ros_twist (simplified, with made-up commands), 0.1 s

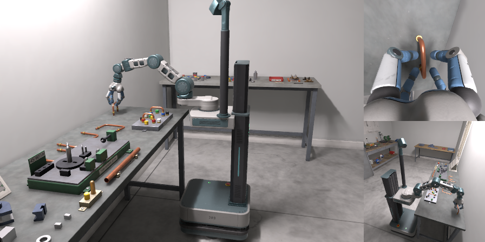R 771 4 87, 21 3 -98, 78 -61 15, 47, tips 0 -33 158, 33 0 158, 0 33 158, -32 0 158. Base. Camera -234 2033 606, 22 -93 -29, -97 -23 -2

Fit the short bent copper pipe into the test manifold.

twist: {linear: {x: -0.005, y: 0.004, z: 0.002}, angular: {x: 0.00, y: 0.00, z: 0.00}}
gripper: {position: 0.046}
thumb: {thumb_x: 0.000, thumb_y: 0.000, thumb_z: 0.000}
index: {index_x: 0.000, index_y: 0.000, index_z: 0.000}
middle: {middle_x: 0.000, middle_y: 0.000, middle_z: 0.000}
ring: {ring_x: 0.000, ring_y: 0.000, ring_z: 0.000}
cmd_vel: {linear: {x: 0.000, y: 0.000}, angular: {z: 0.00}}
